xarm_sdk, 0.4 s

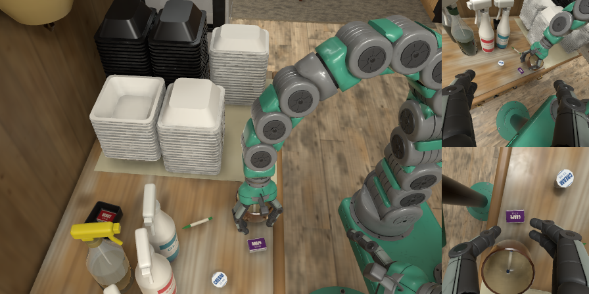R 447 -161 87, -1 26 -97, 100 6 0, 47, tips 0 -33 145, 12 32 146, -12 31 147. L 381 73 338, 43 -58 -69, -64 -73 22, 126, tips 0 75 145, 12 -74 147, -12 -74 147. Camera 591 265 911, -8 -64 -76, -99 12 0
right.set_servo_cartesian([446.9, -161.2, 87.3, 180.0, -15.1, 93.2])
right.set_gripper_position(319)
right.move_thumb(0.0, -33.0, 145.4)
right.move_index(11.5, 31.9, 146.3)
right.move_middle(-11.5, 31.0, 146.7)
left.set_servo_cartesian([380.6, 72.9, 337.5, 162.1, -43.6, -28.5])
left.set_gripper_position(850)
left.move_thumb(0.0, 75.2, 145.4)
left.move_index(11.5, -74.1, 146.5)
left.move_middle(-11.5, -74.1, 146.5)

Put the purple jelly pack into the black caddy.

right.set_servo_cartesian([446.1, -152.1, 55.1, 180.0, -15.1, 93.1])
right.set_gripper_position(413)
right.move_thumb(0.0, -40.0, 145.4)
right.move_index(11.5, 38.9, 146.3)
right.move_middle(-11.5, 38.0, 146.7)
